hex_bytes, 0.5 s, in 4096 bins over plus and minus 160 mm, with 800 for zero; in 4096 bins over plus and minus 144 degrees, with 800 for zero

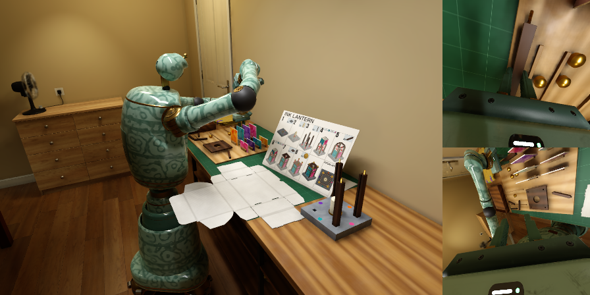R 62 313 1423, -27 71 65, 25 71 -66, 34. L 105 638 1815, 1 100 0, -91 1 -42, 17. Base. Camera 660, -2 39 92, 100 6 0

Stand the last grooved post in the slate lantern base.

800800800800800800AFE8037F7633800800800FFE800800800
